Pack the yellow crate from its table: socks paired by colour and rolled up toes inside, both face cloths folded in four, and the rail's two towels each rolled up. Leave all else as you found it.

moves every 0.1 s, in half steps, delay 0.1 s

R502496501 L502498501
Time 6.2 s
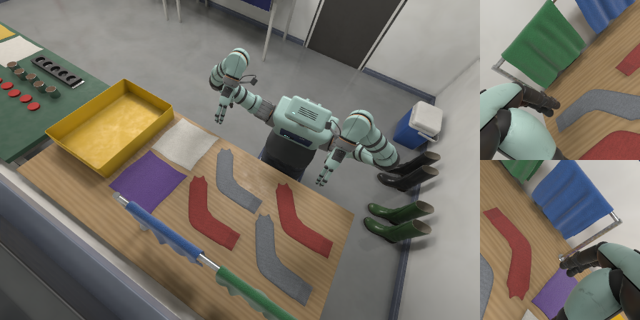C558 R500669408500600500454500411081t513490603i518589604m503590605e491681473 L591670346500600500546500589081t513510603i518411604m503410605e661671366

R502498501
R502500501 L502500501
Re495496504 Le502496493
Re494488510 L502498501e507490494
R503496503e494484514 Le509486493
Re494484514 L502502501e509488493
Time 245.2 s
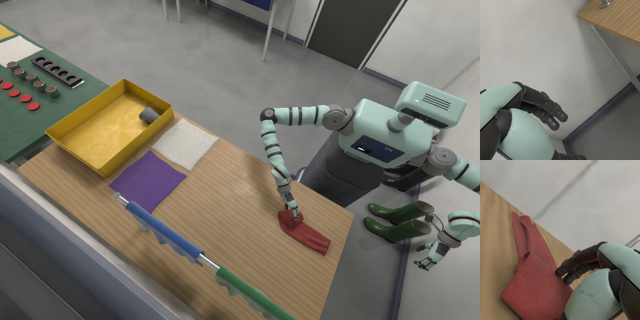C558 R584751334515591462533459415058t512504605i518574605m503574605e555702439 L694715283500600500546500589041t513487604i518434605m503434605e779666318

R501498502493500498500t500504500i500496500m500496500
R501500502493500498500t500507500i500495500
R500500500494500500500t501519497i500487499m500491499
R502500501494500500500t502530493i500480497m500488498
R502500501495500497500t502529491i500480495m500487497
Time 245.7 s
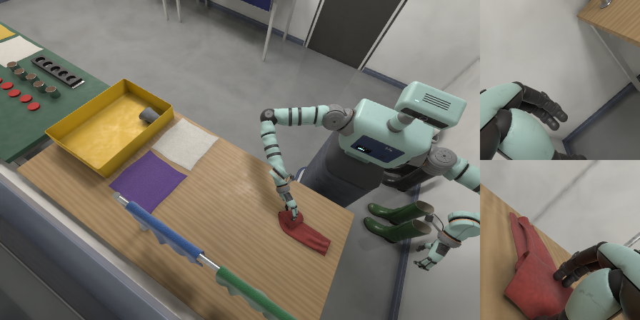C558 R583752333516589457532454417032t513520604i518563605m503567605e556705441 L694715283500600500546500589041t513487604i518434605m503434605e779666318

R502498501495500497500t501516495i500487497m500489499
R502498501493500498500t500502500i500495499
R501500502493500498500t500498502i499497500
R501500502493500498500t500496502i500499501m500499501
R501500502t499489504i500504502m500501502
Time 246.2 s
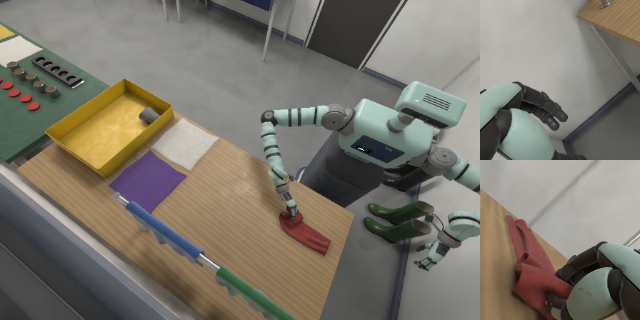C558 R584752333519586452531449420008t514533601i517552604m503555604e558711443 L694715283500600500546500589041t513487604i518434605m503434605e779666318

R502500501496500499500t499488504i500505502
R502500501493500498500t499493502i500501501m500499501
R501500502493500498500t500503500i500498500m500499500
R501500502493500498500t501511497i500493498m500497499
R502500499493500498500t502518495i500489497m500495498
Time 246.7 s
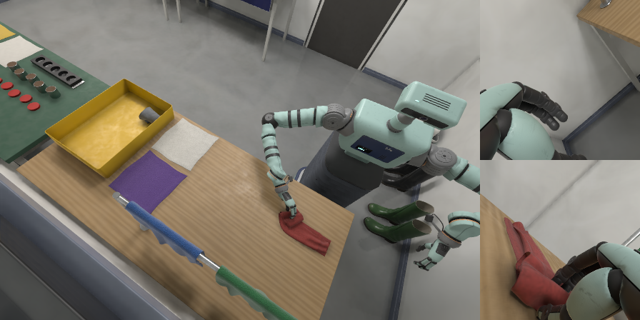C558 R584753333520583448530445422019t512524605i518555606m503555606e560716445 L694715283500600501546500589041t513487604i518434605m503434605e779666318

Rt502520492i499487495m500493497
R502498501500502500500t502515494i499490496
R502494501505502503500i499491497
R502494499512500505500t502512495m501496499
R502492499516498506500t502511496i500492497
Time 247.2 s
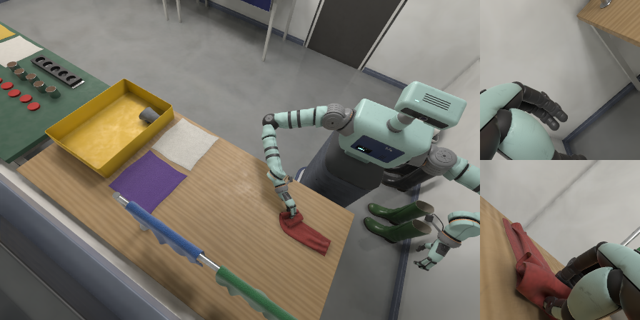C558 R584753333519583448530445422005t513533603i517550604m503552604e559714443 L694715283500600500546500589041t513487604i518434605m503434605e779666318

R502488499519496507500t501510496i500492497e471428464
R502488499524494512500t501509497i500493498m500497499e476428459
R503486497529492515500t501507498i500494499
R507484494532492516500i500495499m500498500
R506484492534492517500t501506498i500496499
